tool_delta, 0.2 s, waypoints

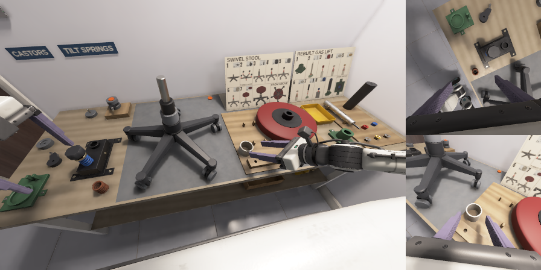R 234 473 319, -48 68 55, 76 0 66, 73. L -411 322 173, 0 100 0, 11 0 99, 128. Base. Head -12 50. Camera 560, 0 77 64, 100 0 0

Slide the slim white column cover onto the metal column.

R500500504 L499501500500499500500 B500500500 E501500
